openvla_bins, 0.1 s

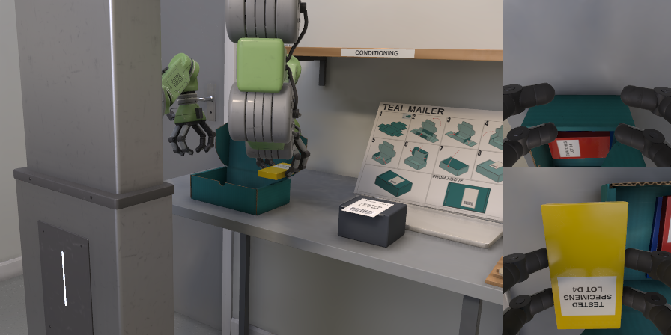R 76 10 1335, -2 98 21, -79 -14 60, 53, tips 19 -35 140, 18 34 136, -18 35 137, -18 -34 136. L -169 -40 1536, 12 99 11, 63 -16 76, 49, tips 18 33 131, 18 -33 131, -18 -32 131, -18 32 132. Base. Camera 1211, 2 -98 -22

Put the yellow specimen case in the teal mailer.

113 126 140 128 128 128 77 128 128 128 128 128 128 128 128 128 128 128 128 128 128 128 128 128 128 99 128 128 128 128 128 128 128 128 128 128 128 128 128 128 128
